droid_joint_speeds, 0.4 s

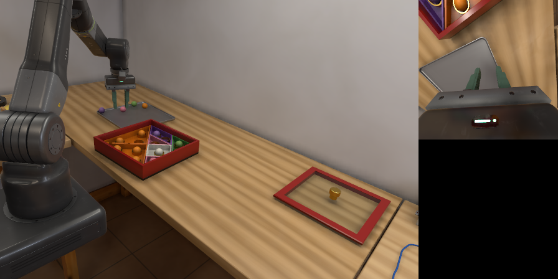R joints -44 44 77 0 59 -25, 494 335 93, -1 -1 -100, -94 35 1, 35. Torso joints 485. Base. Camera -121 -704 538, 67 59 -44, 69 -72 9

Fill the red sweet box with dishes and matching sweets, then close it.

[-0.08, 0.51, -0.98, 0.00, 0.47, 0.08, 0.69, 0.000, 0.000, 0.000, 0.000]
